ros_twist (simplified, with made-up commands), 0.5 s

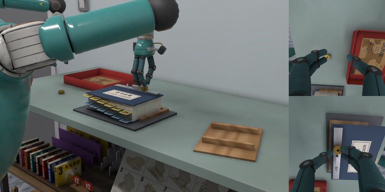R 539 -178 111, 0 0 -100, -99 -12 0, 18, tips 0 -18 145, 12 17 147, -12 17 146. L 515 287 122, -1 1 -100, 100 2 -1, 50, tips 0 34 145, 12 -33 147, -12 -33 146. Base. Camera -376 -979 406, 72 63 -28, 66 -75 1

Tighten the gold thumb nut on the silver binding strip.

right_twist: {linear: {x: -0.002, y: 0.003, z: 0.000}, angular: {x: 0.00, y: 0.00, z: 2.11}}
right_gripper: {position: 0.018}
right_thumb: {thumb_x: 0.000, thumb_y: 0.000, thumb_z: 0.000}
right_index: {index_x: 0.000, index_y: 0.000, index_z: 0.000}
right_middle: {middle_x: 0.000, middle_y: 0.000, middle_z: 0.000}
left_twist: {linear: {x: 0.000, y: 0.000, z: 0.000}, angular: {x: 0.00, y: 0.00, z: 0.00}}
left_gripper: {position: 0.051}
left_thumb: {thumb_x: 0.000, thumb_y: 0.000, thumb_z: 0.000}
left_index: {index_x: 0.000, index_y: 0.000, index_z: 0.000}
left_middle: {middle_x: 0.000, middle_y: 0.000, middle_z: 0.000}
cmd_vel: {linear: {x: 0.000, y: 0.000}, angular: {z: 0.000}}
